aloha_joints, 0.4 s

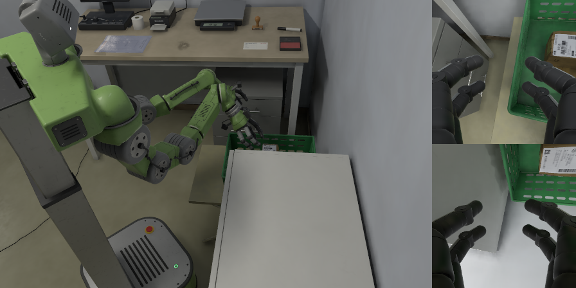R joints -24 21 32 50 2 -126 19, 623 -137 762, 25 -61 -75, 80 57 -20, 50, tips 18 -33 147, 18 33 147, -18 33 147, -18 -33 147. L joints -5 16 41 45 33 -73 74, 745 87 755, 61 -25 -75, -57 -80 -20, 50, tips 18 33 147, 18 -33 147, -18 -33 147, -18 33 147. Torso joints 556. Camera -95 -912 1746, 40 61 -68, 80 -60 -7
[-0.094, 0.272, 0.718, 0.787, 0.573, -1.277, 1.297, 0.39, 0.018, 0.033, 0.147, 0.018, -0.033, 0.147, -0.018, -0.033, 0.147, -0.018, 0.033, 0.147, -0.420, 0.372, 0.564, 0.874, 0.042, -2.207, 0.338, 0.40, 0.018, -0.033, 0.147, 0.018, 0.033, 0.147, -0.018, 0.033, 0.147, -0.018, -0.033, 0.147, 0.556]

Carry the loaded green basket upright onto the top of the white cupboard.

[-0.094, 0.271, 0.731, 0.787, 0.577, -1.291, 1.304, 0.40, 0.018, 0.034, 0.147, 0.018, -0.033, 0.147, -0.018, -0.033, 0.147, -0.018, 0.033, 0.147, -0.420, 0.375, 0.567, 0.884, 0.050, -2.223, 0.338, 0.40, 0.018, -0.033, 0.147, 0.018, 0.033, 0.147, -0.018, 0.033, 0.147, -0.018, -0.033, 0.147, 0.514]
